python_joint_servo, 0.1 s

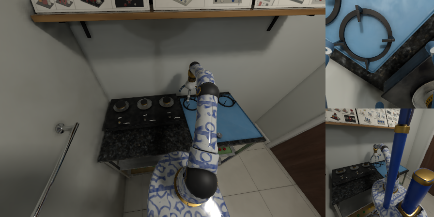R joints 22 61 18 46 -17 75 -108, 668 -165 133, 0 -1 -100, -17 99 -1, 142, tips 0 -85 144, 74 43 144, -75 43 144. Torso joints 580. Base. Camera 17 141 761, 64 -9 -76, -13 -99 0
arm.servo_j([0.381, 1.059, 0.314, 0.809, -0.294, 1.307, -1.888])
arm.gripper.move(0.142)
arm.move_thumb(0.000, -0.085, 0.144)
arm.move_index(0.074, 0.043, 0.144)
arm.move_middle(-0.075, 0.043, 0.144)
torso.move(0.580)
base.move(0.000, 0.000, 0.000)

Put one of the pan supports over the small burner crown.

arm.servo_j([0.425, 1.162, 0.338, 0.696, -0.331, 1.316, -2.136])
arm.move_thumb(0.000, -0.089, 0.143)
arm.move_index(0.076, 0.044, 0.143)
arm.move_middle(-0.077, 0.044, 0.143)
